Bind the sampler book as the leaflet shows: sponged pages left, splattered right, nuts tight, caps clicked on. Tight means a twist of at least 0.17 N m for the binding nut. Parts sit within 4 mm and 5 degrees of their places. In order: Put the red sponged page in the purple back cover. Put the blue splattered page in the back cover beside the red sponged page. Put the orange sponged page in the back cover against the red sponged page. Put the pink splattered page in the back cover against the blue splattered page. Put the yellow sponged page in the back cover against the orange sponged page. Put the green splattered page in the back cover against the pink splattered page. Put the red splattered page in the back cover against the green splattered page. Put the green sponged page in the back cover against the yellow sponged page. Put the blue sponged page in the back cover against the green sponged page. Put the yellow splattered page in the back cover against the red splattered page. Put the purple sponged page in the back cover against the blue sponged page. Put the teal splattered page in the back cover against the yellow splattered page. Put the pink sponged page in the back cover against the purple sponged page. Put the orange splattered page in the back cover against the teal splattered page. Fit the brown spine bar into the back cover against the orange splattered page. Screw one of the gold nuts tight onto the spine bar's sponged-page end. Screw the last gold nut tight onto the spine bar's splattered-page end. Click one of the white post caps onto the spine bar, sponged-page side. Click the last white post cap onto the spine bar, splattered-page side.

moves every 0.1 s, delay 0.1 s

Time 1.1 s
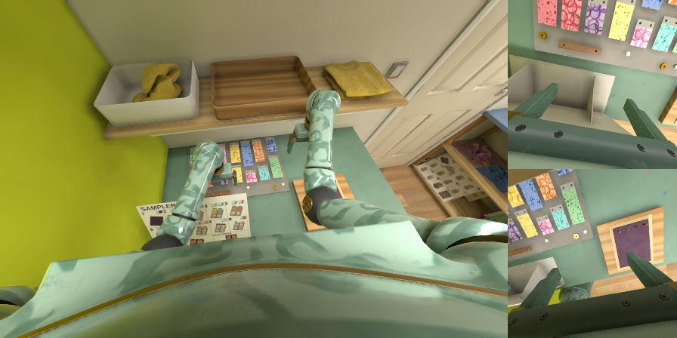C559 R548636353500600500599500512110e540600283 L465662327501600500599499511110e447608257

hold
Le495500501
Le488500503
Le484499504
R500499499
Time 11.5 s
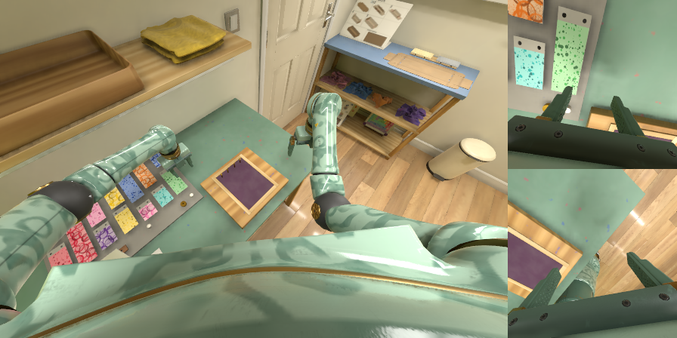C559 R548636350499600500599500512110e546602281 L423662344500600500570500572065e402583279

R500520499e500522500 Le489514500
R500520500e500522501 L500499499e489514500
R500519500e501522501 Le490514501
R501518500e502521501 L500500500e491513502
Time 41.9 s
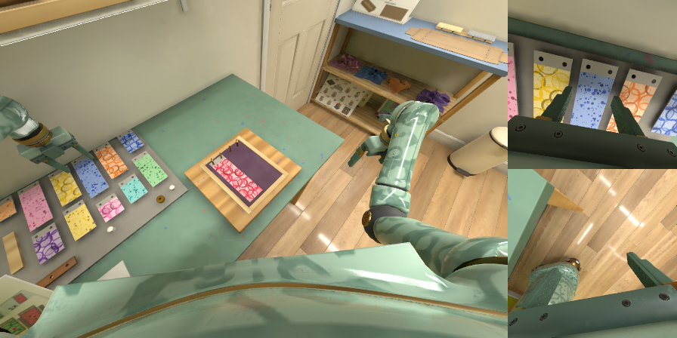C559 R602633336499600500599500511110e577604273 L348626330500600500570500571065e375558264

L500507499
L500506499
L500505500
hold
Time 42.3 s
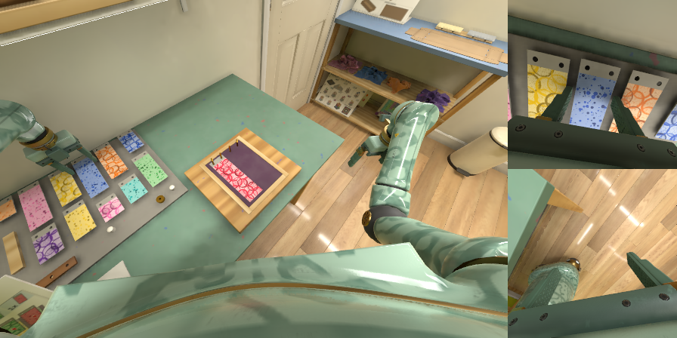C559 R602633336500600500599500511110e577604273 L348630330500600500570500571065e376560265

hold
hold
L500500499500500500460
L500500499500500500460
L500499500500500500460
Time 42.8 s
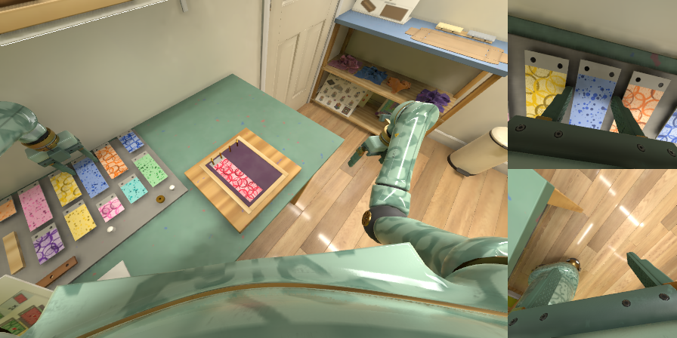C559 R602633336500600500599500511110e577604273 L348631331500600500570500571061e376560265

L501499500500500500490
L501496500500500500490
L500491499500500500490
L503483499
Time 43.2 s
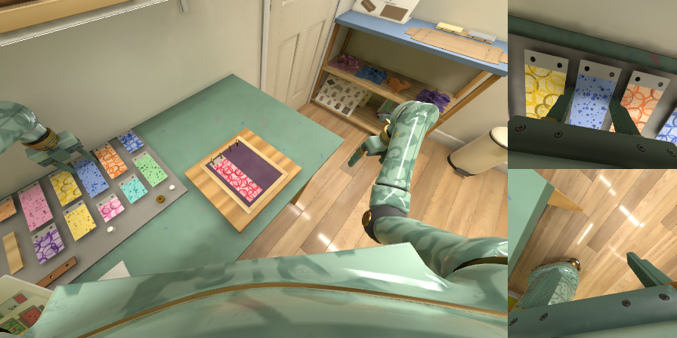C559 R602633336500600500599500511110e577604273 L348630331500600500570500571057e376560265

L509477500
L520478501
L532486502
L542492503
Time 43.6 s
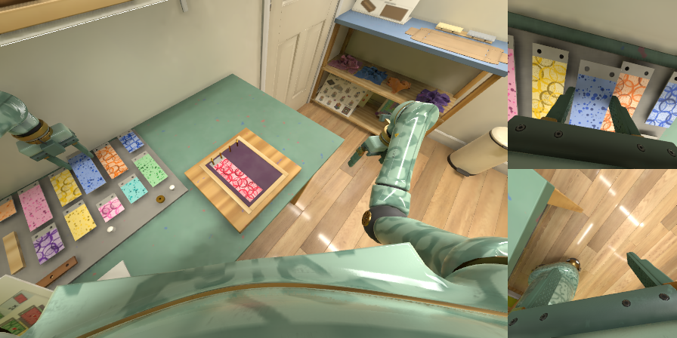C559 R602633336500600500599500511110e577604273 L353622331500600500570500571057e373557261

L549493503
L553493503
L554492503
L554492504
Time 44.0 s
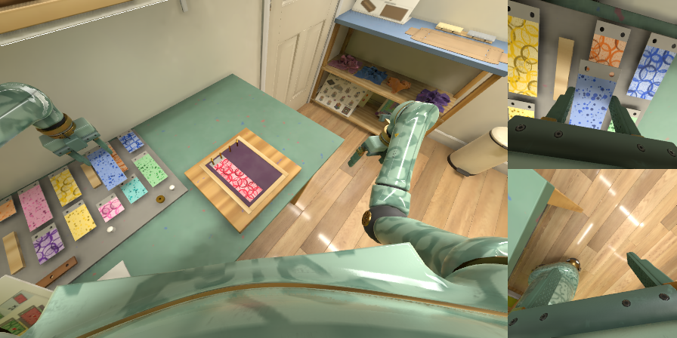C559 R602633336500600500599500511110e577604273 L373618332499600500570500571057e371557259

L554493504
L554494504
L554495503
L554495504
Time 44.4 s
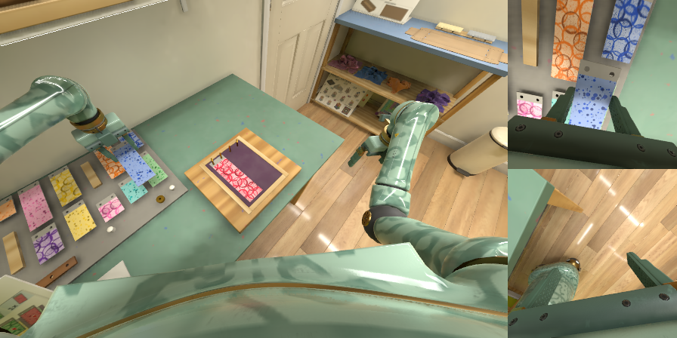C559 R602633336500600500599500511110e577604273 L396615334500600500570500571057e374557264

L553497504
L553498504
L553499504
L553499503
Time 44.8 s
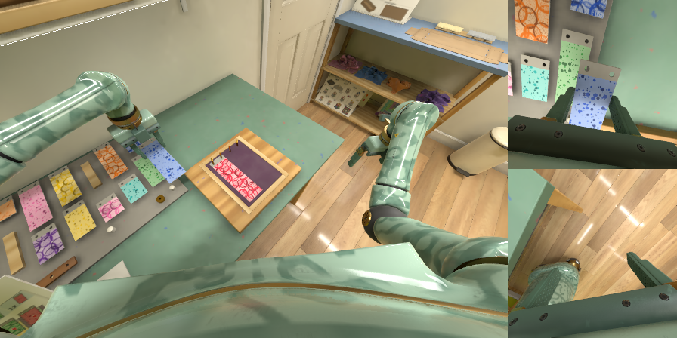C559 R602633336500600500599500511110e577604273 L420614335500600500570500571057e382558274

L553500503
L554500504
L553499504
L553499503
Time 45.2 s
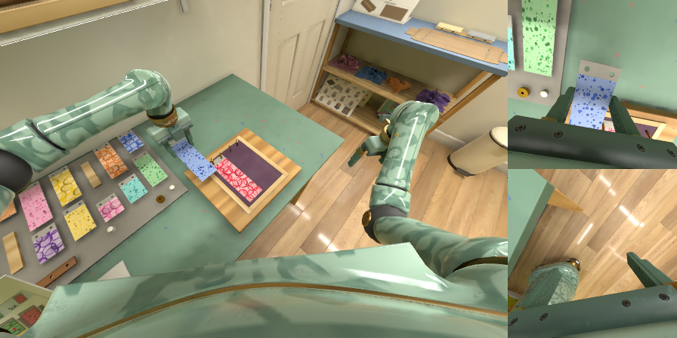C559 R602633336500600500599500511110e577604273 L443614337500600499570501571057e393559284

L553500504
L553501504
L553501504
L550501503
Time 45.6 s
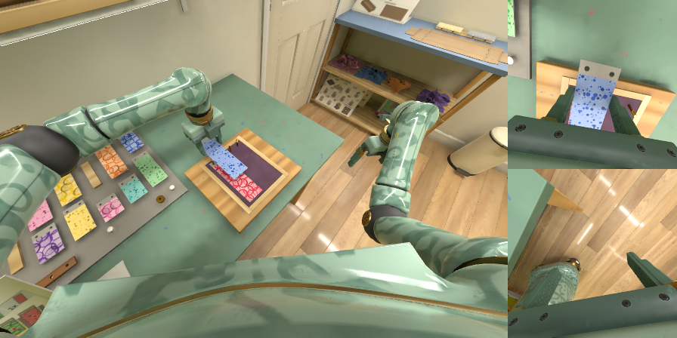C559 R602633336500600500599500511110e577604273 L467614339500600499570501571057e410559294

L547501503
L537501502
L525500501
L513500501
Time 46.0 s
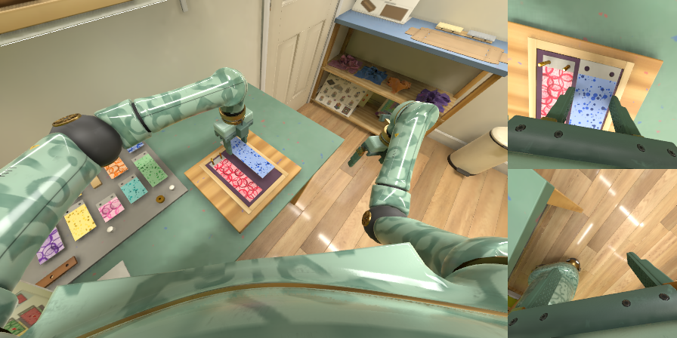C559 R602633336500600500599500511110e577604273 L487615340499600499570501571057e427559299

hold
hold
hold
L500499499
hold
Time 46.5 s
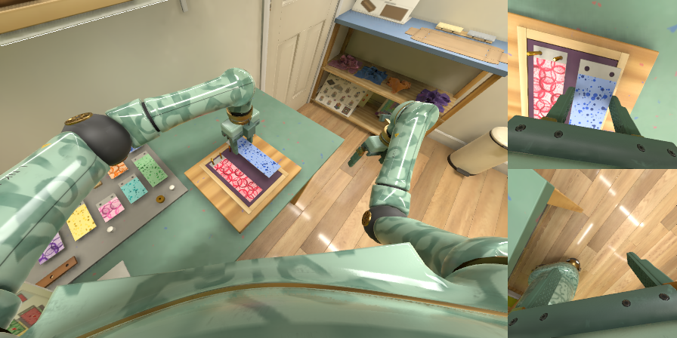C559 R602633336499600500599501511110e577604273 L490615340500600500570500571057e430559299

L499500498
L497501497
L497501496
L497501496
L498503498
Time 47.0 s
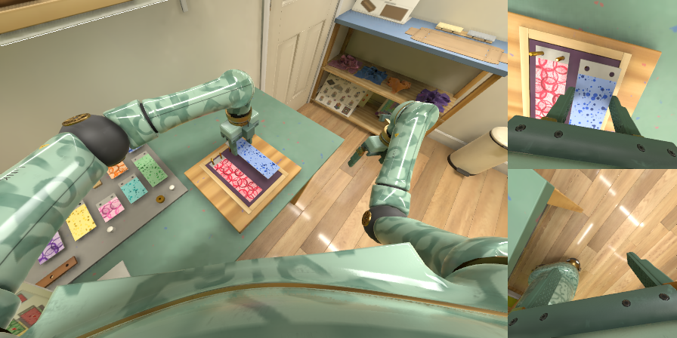C559 R602633336499600500599501511110e577604273 L489615339500600500570500571057e429559299

L499504499
L500505499
L500507499
L500509499
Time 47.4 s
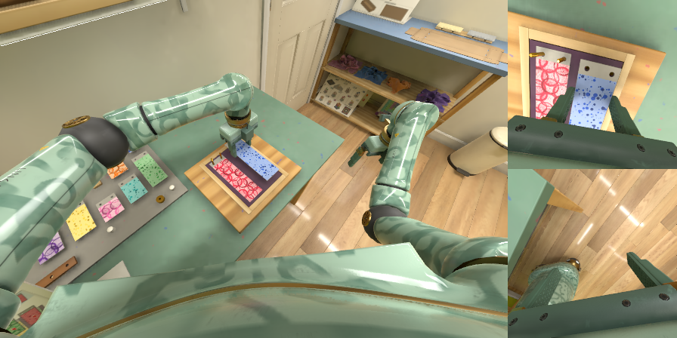C559 R602633336499600500599501511110e577604273 L489617339500600500570500571057e428560299

L500510500
L500511500
L500511499
L500509499
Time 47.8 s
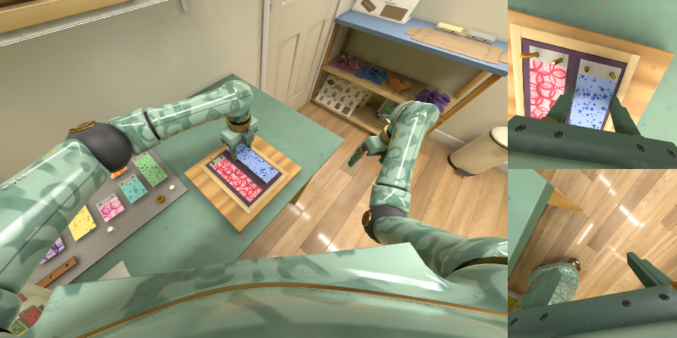C559 R602633336499600500599500511110e577604273 L489622339500600499570500571057e429563298

L500506500
hold
hold
hold
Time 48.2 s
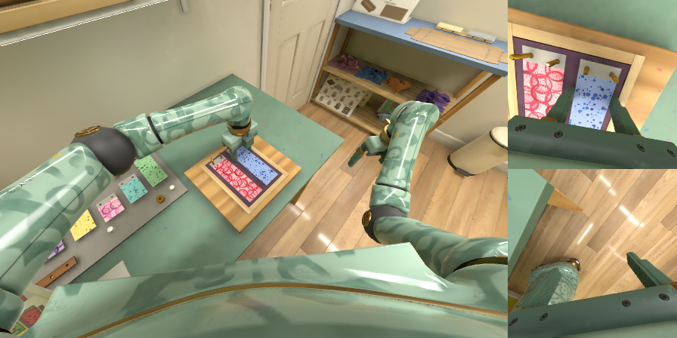C559 R602633336499600500599500511110e577604273 L489625339500600499570500571057e429564297

L500500499500500500510
L500500499500500500508
hold
hold
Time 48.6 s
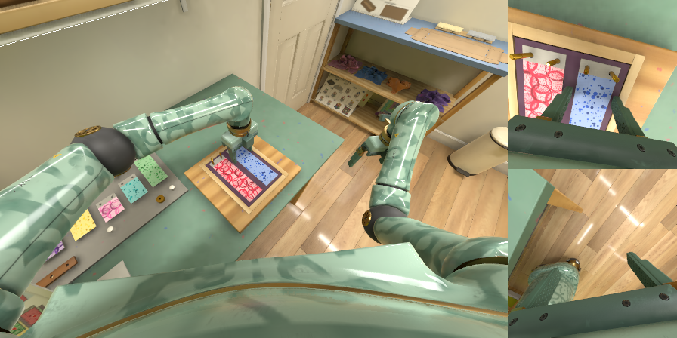C559 R602633336500600500599500511110e577604273 L489625339500600500570500571065e429564297

L500496500
L500490500
L497482500e496494502
L493475500
L485477500
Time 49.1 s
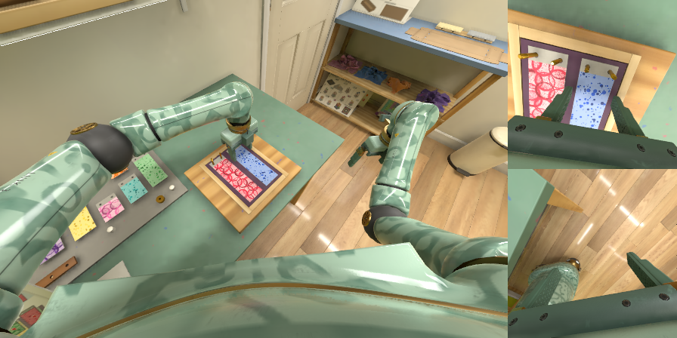C559 R602633336499600500599501511110e577604273 L489621339500600500570500571065e428563298

L474486500
L462494501
L452498502
L448499501
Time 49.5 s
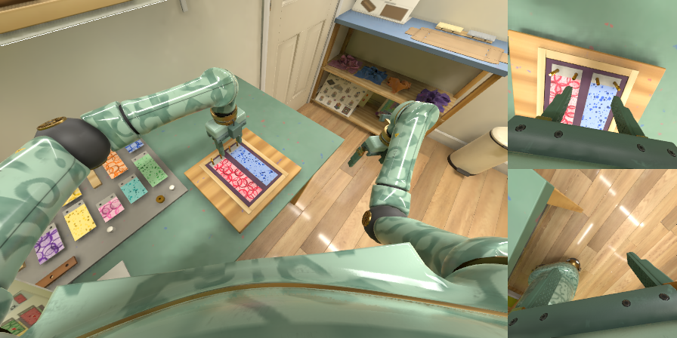C559 R602633336499600500599501511110e577604273 L477614339500600500570500571065e418559297

L447499501
L447500501
L447501502e469502481
L446502502e471503480
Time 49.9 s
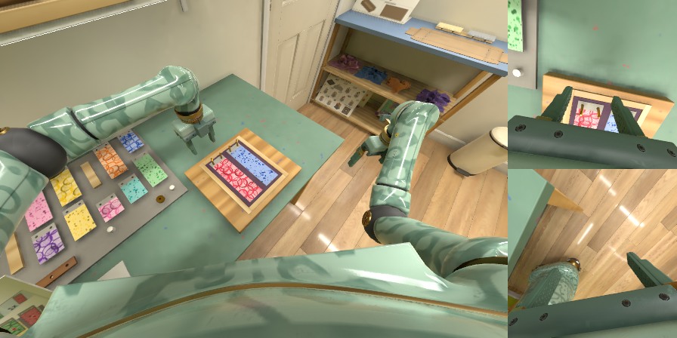C559 R602633336499600500599501511110e577604273 L455614340500600500570500571065e401559290

L446505501
L448507501
L448508502
L448509502
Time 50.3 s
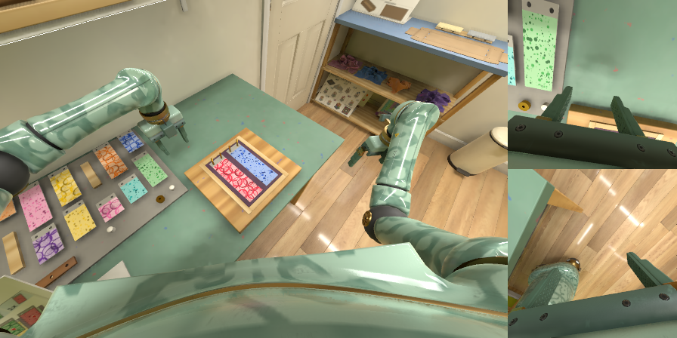C559 R602633336499600500599501511110e577604273 L434616341501600500570500571065e389559281

L448509501
L447508501
L447506502
L448504502
